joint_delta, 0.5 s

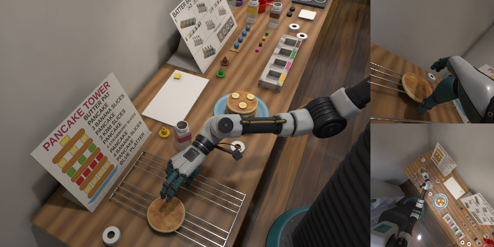R joints 33 1 66 57 -48 -59, 670 -92 952, 44 37 -82, 63 52 58, 93, tips 15 -8 124, 24 98 125, 6 102 125, -10 40 66, -21 39 59. Torso joints 455. Base. Camera 667 312 1760, -5 -63 -77, -99 13 -4

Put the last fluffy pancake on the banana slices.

R501502487512506486464t500518501i500481500m500479501l500500499 B500500500
